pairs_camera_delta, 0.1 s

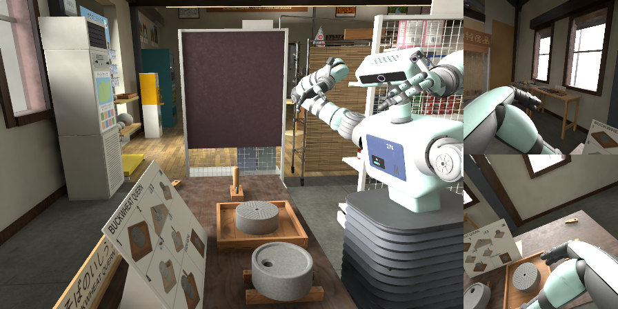R 286 -182 1084, -16 71 -69, -85 26 47, 81, tips 13 -10 103, 18 89 104, 3 90 105. L 301 -101 580, -84 50 21, 27 5 96, 81, tips 13 10 103, 18 -89 104, 3 -89 105. Base. Camera 517, -2 -96 -26

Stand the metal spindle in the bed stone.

R: position x=+0 y=+0 z=+0 rotation rx=-0.1 ry=+0.0 rz=+0.0 | L: position x=+0 y=+0 z=+0 | base forward=+10 left=+34 turn_left=-1.6
